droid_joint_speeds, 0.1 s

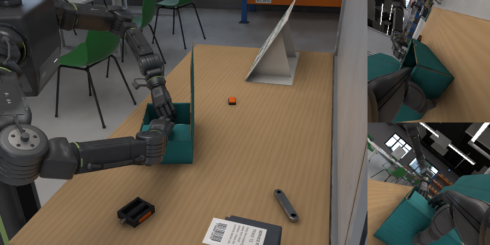R joints 46 61 -70 100 146 -43 -94, 445 -132 70, 7 57 -82, 10 81 58, 71, tips 13 -1 105, 18 82 105, 3 83 105, -11 81 102, -23 82 89. L joints 67 51 -97 114 63 -29 -26, 454 81 19, 36 -5 -93, -2 100 -6, 17, tips 12 -25 104, 17 -54 105, 3 -54 105, -11 -55 102, -23 -57 92. Torso joints 682. Base. Camera 541 -1119 664, -2 88 -48, 100 0 -4

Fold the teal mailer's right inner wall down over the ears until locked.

[0.15, -0.10, -0.13, -0.07, -0.21, -0.01, 0.20, 0.16, 0.001, 0.009, 0.000, -0.005, 0.009, 0.000, 0.000, 0.000, 0.000, 0.000, -0.015, 0.000, 0.000, -0.020, 0.012, 0.00, 0.00, 0.00, 0.00, 0.00, 0.00, 0.00, 0.79, 0.000, 0.000, 0.000, 0.000, 0.000, 0.000, 0.000, 0.000, 0.000, 0.000, 0.000, 0.000, 0.000, 0.000, 0.000, 0.000, 0.000, 0.000, 0.00]
